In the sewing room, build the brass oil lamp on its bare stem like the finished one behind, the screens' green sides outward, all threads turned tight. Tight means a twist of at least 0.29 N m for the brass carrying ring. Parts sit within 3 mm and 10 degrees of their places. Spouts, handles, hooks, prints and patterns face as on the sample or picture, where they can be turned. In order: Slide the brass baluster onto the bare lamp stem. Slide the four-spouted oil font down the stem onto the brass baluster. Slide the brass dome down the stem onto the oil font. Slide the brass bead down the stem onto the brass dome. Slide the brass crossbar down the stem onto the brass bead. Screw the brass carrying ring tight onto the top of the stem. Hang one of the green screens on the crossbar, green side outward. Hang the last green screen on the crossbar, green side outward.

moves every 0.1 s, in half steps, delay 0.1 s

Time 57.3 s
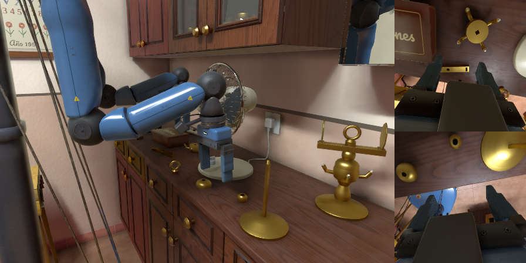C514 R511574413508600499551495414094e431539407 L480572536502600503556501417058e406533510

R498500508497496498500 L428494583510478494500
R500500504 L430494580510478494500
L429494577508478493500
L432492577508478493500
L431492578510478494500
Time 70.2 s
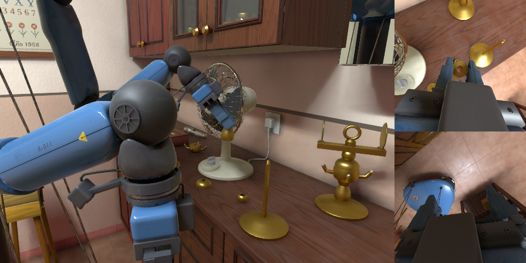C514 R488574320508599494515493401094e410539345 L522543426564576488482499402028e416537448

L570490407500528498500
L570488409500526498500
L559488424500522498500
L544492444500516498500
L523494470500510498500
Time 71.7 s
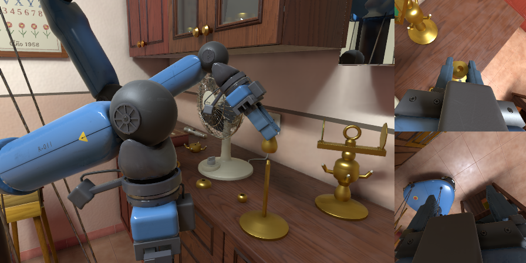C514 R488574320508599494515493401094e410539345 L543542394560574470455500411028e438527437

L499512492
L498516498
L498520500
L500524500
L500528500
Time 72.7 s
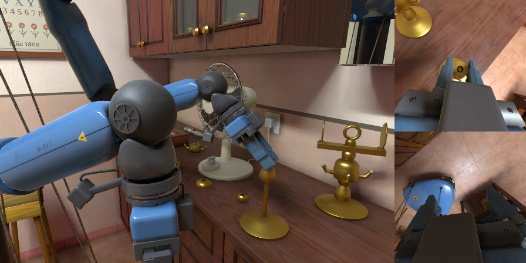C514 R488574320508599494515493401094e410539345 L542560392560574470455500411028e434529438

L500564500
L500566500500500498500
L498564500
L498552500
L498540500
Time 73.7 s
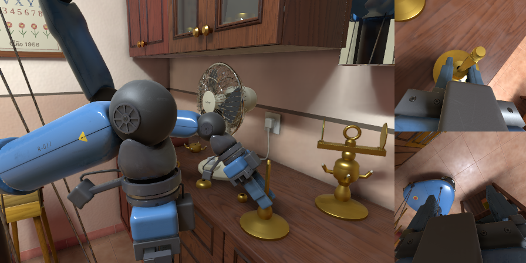C514 R488574320508599494515493401094e410539345 L543583392560574470455500411028e433530438

hold
L500502500500500502519
hold
hold
hold
hold
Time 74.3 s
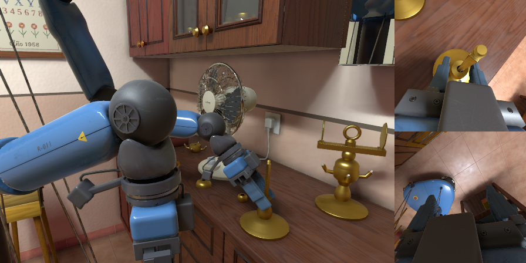C514 R488574320508599494515493401094e410539345 L542584392560574470455500411039e433530438

hold
L496490502
L487476507
L478468520500498502500
L468464537499496506500
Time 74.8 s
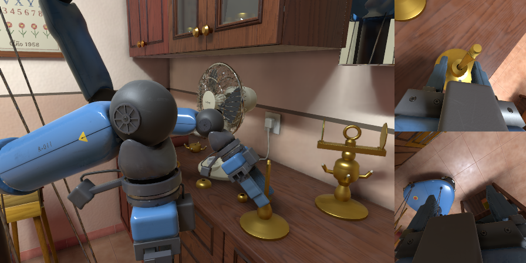C514 R488574320508599494515493401094e410539345 L541581393560574470455499411047e432531439

L457470560497494510500
L447484581497490514500
L444492592496488516533
L444494592495488513500
L444494592495486512500
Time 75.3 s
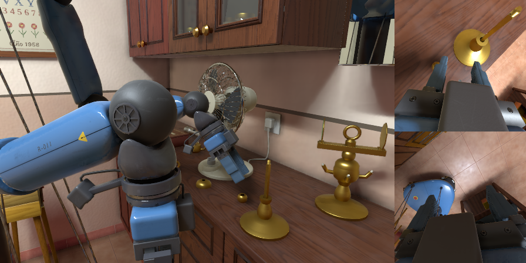C514 R488574320508599494515493401094e410539345 L528575413554579472463492407047e420536446

L441494596495486510500
L441496598495486508500
L443498598495484508500
L443498600495482508500
L442498604495482506500
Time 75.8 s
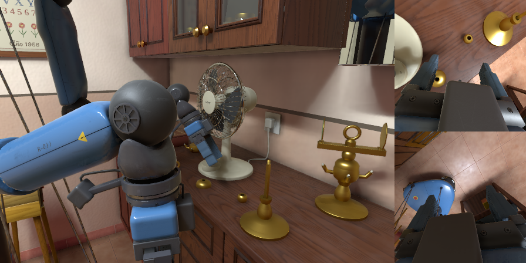C514 R488574320508599494515493401094e410539345 L513573436551582474476485404080e404539452

L444502607498480504500
L448504609500480504500
L452504607502480504500
L459504604502478502500
L462508607504478500500
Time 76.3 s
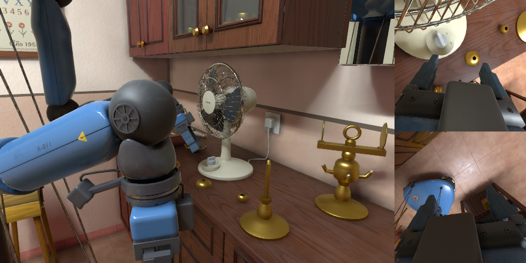C514 R488574320508599494515493401094e410539345 L498573465552583481494482402080e393539452

L467508615508476501500
L475512620512472501500
L485516619514472502500
L493520620512472501500
L503522625512470501500
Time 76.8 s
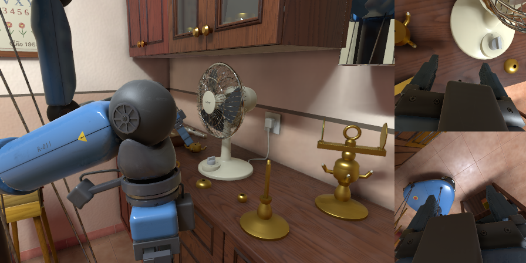C514 R488574320508599494515493401094e410539345 L490576498554584502519490402080e394539451

L509528624512470501500
L512530616512470503500
L513528602510474503500
L512522580508480501500
L508514553506486501500
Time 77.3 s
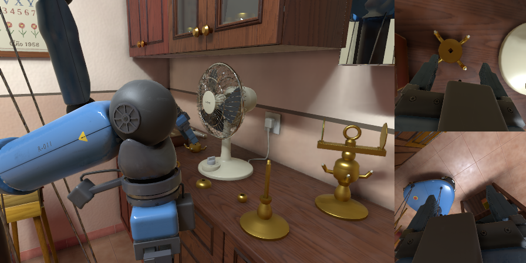C514 R488574320508599494515493401094e410539345 L493584528549584522543498410080e404538460

L503506525
hold
hold
hold
L504508500
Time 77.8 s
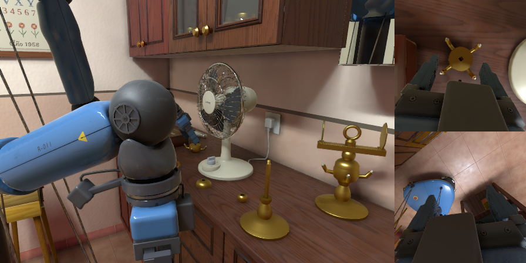C514 R488574320508599494515493401094e410539345 L493585533548584526547500412080e407538463

L510518501
L514528503
L515536506500500498500
L513536505
L510528505
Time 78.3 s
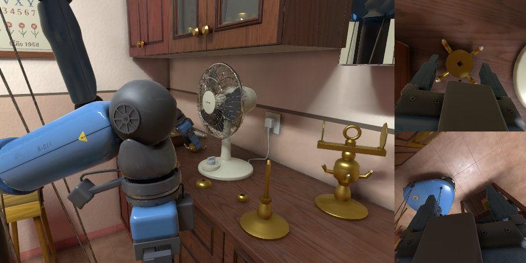C514 R488574320508599494515493401094e410539345 L496592534548584526547500412080e409537465

L506516503
L504508502
hold
L500500500
L500500500500500500460
L500500500500500500460
L500500500500500500460
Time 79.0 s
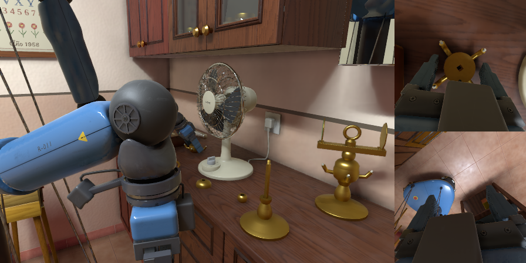C514 R488574320508599494515493401094e410539345 L498596535549584526547500412080e410537466

hold
L498500500500500500460
L500498500500500500490
L500498500500500500490
L500498500500500500490
hold
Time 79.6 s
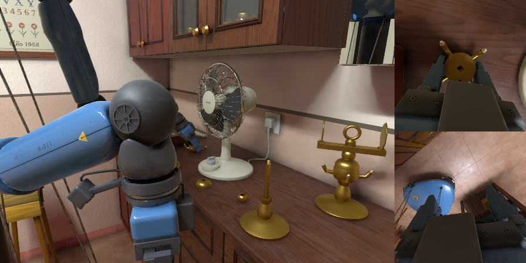C514 R488574320508599494515493401094e410539345 L498596535548584526547500412055e410537466

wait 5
L498498500
hold
hold
hold
L500488500
L498476498
L497462490500502500500
L493454475498506500500
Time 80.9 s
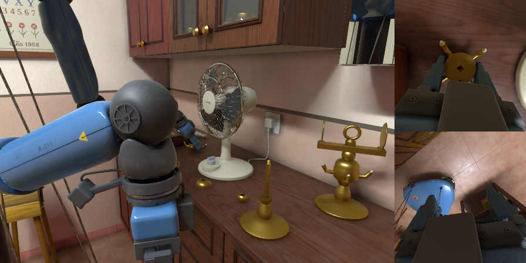C514 R488574320508599494515493401094e410539345 L497593534548584525547500412055e410537466

L486458442496514500500
L480470409496522502500
L476476391494526503500
L474478383491526505500
L481478379491526507500
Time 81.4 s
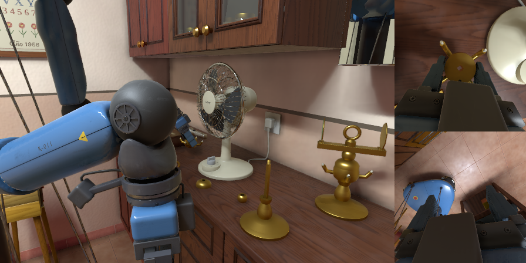C514 R488574320508599494515493401094e410539345 L493584517550585515533497406055e402539457

L487478380491524507500
L492478388493520507500
L499480393495518506500
L508478392496518504500
L516476387496518502500
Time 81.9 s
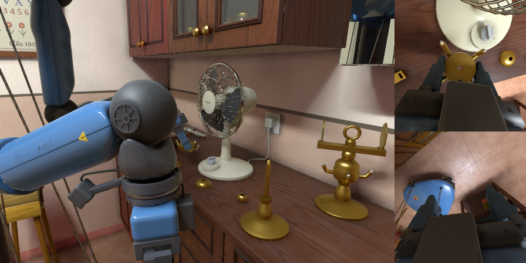C514 R488574320508599494515493401094e410539345 L490578483546589499512493401055e392539451

L524474386498516500500
L532472389500516498500
L540468394501514494500
L545466398501512492500
L551464405501512492500
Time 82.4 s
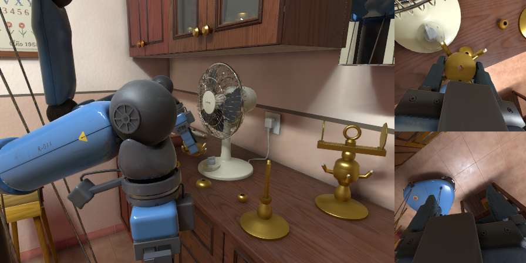C514 R488574320508599494515493401094e410539345 L498570453547588493498493400055e393539452

L552464409501510494500
L556460411501508494500
L562456414503508494500
L563456416505508494500
L567456417504508496500
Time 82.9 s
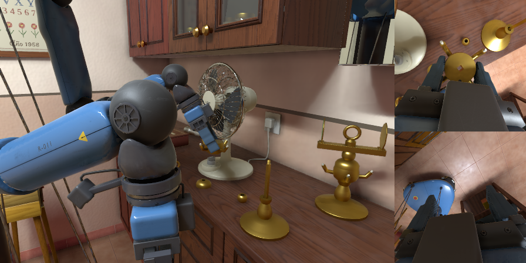C514 R488574320508599494515493401094e410539345 L514560429551586491489496401055e409538450

L569458417502508496500
L569460421502508496500
L566464425502508496500
L562468428500506496500
L549474441500506498500
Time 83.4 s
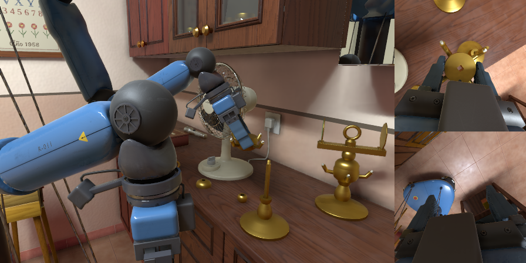C514 R488574320508599494515493401094e410539345 L531551409553584490483500401055e431531440

L537480456500506498500
L518488478
L505494494
hold
hold
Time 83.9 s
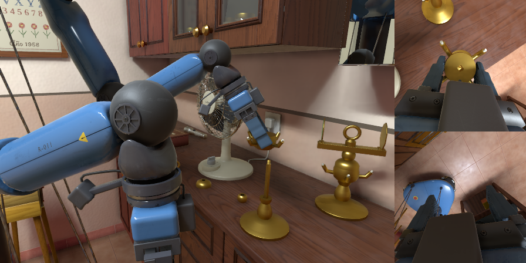C514 R488574320508599494515493401094e410539345 L540547398553584489479500402055e439526434

hold
hold
hold
L498500502
hold
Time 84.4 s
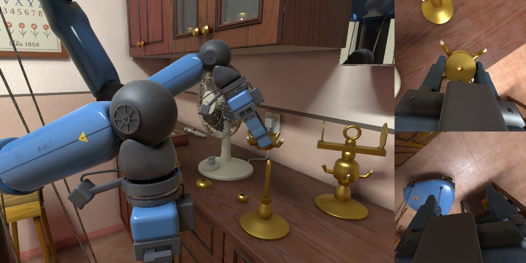C514 R488574320508599494515493401094e410539345 L540547399553584489479500402055e439526434

hold
hold
L501500492
L504500482
L507502475
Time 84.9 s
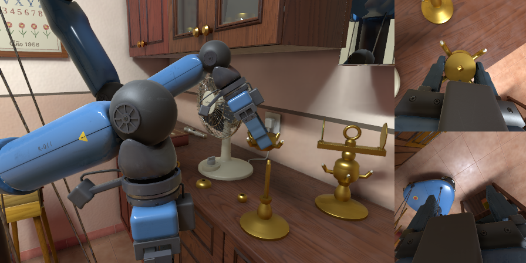C514 R488574320508599494515493401094e410539345 L540547398553584489479500402055e439526434

L507504473500500498500
L506506481
L503510490
L500510496498500500500
L498510500
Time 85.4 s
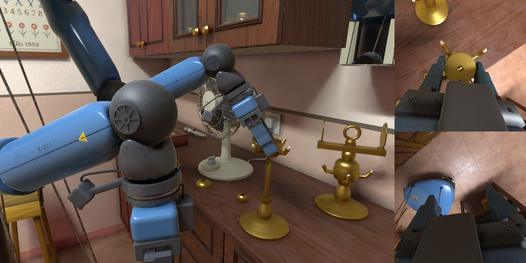C514 R488574319508599494515493401094e410539345 L542550393554583489479500402055e441524432

L498512500
L498512500
L498508500
L498506500
hold
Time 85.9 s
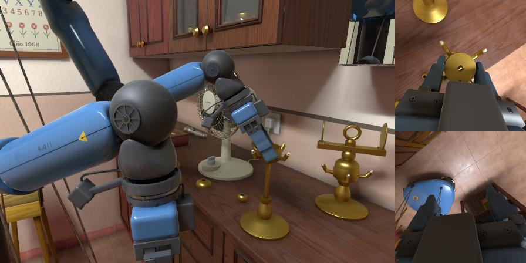C514 R488574320508599494515493401094e410539345 L542553393554583488479499402055e440525432

hold
hold
L498510500
L498526500
L498544500
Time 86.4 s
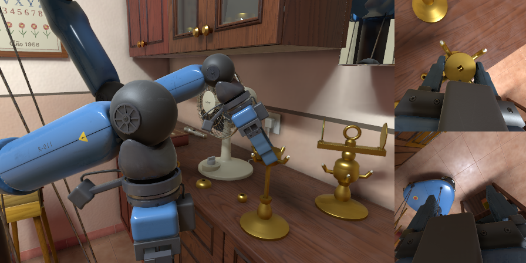C514 R488574320508599494515493401094e410539345 L542555393554583488480500402055e440525432

L498560502
L498566502
L498562502
L498550500
L498538500
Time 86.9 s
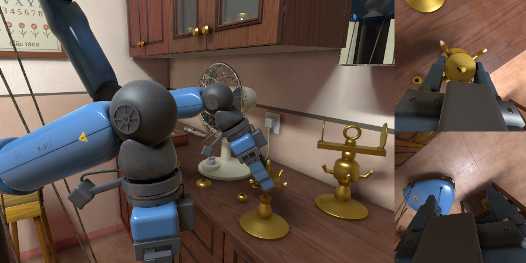C514 R488574320508599494515493401094e410539345 L542572393554583488479499402055e437527433

L498524500
L500512500
hold
hold
L498500500500500500519
hold
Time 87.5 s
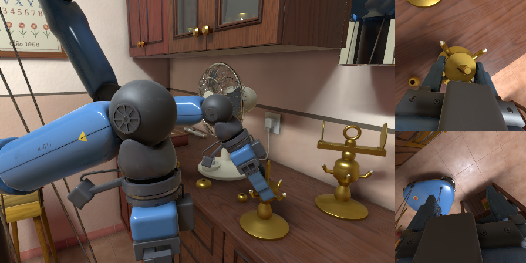C514 R488574320508599494515493401094e410539345 L542576392554583488479500402055e437527433

hold
hold
hold
hold
L500496502
L496486502
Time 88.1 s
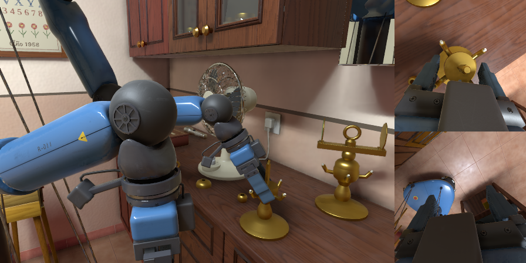C514 R488574320508599494515493401094e410539345 L541576392554583488479500402074e437527433

L490474503
L479460510
L468450519500498502500
L456456535497494506500
L448470551497490510503
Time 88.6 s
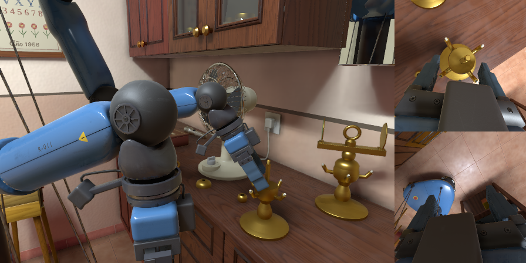C514 R488574320508599494515493401094e410539345 L537568395554584488480499402074e434529435

L447492565498486514500
L448512575500482514500
L449532583502480514500
L452544587502478516500
L455546586502478516500
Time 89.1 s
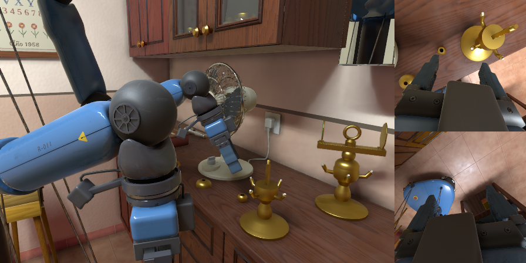C514 R488574320508599494515493401094e410539345 L523568413545589494494497400077e423534442

L455544582502480514500
L455544580502480514500
L457546580502480514500
L457550578502480514500
L460552570500482514500
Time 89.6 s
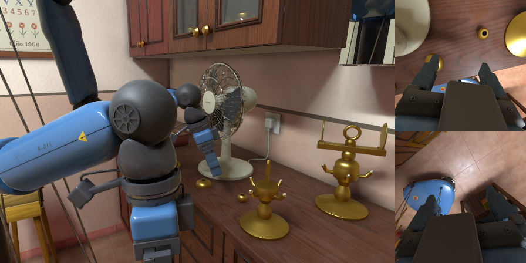C514 R488574320508599494515493401094e410539345 L511580435532595504514499401077e414537449

L468544553499486510500
L478530536499490506500
L488514519500494504500
hold
hold
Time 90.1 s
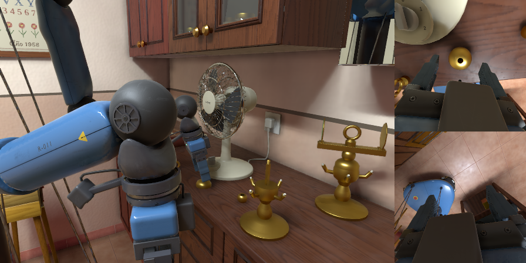C514 R488574320508599494515493401094e410539345 L503590448524597506525500403077e410538451

hold
L500500500
L500504500
L502510500
L504516498
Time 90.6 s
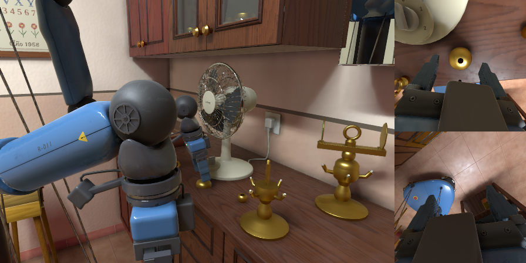C514 R488574320508599494515493401094e410539345 L503591448523597506526500403077e410538451

L506522499
L506526501
L504526500
L502520500
L502512500
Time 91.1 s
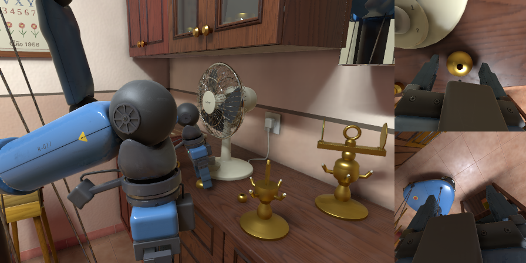C514 R488574320508599494515493401094e410539345 L504597448523597506526500403077e411538451

hold
L500502500
L500500500500500500460
L500500500500500500460
L500498500500500500460
